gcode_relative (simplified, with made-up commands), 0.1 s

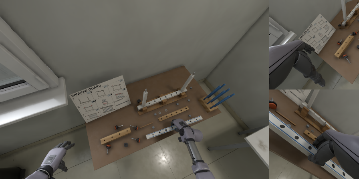R 403 -345 58, 0 0 -100, 96 27 0, 24, tips 17 26 124, 22 65 126, 5 64 125, -12 64 122, -31 62 109. L 270 336 315, 0 0 -100, -100 9 0, 96, tips 15 12 123, 26 -105 124, 5 -106 125, -16 -106 122, -40 -102 103. Base. Head -6 60. Camera 226 -7 1030, 50 -6 -87, -11 -99 0

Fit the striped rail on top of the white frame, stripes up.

T1 G91 G1 X13.7 Y2.7 Z17.4 A0.0 B0.0 C0.2 S9.3
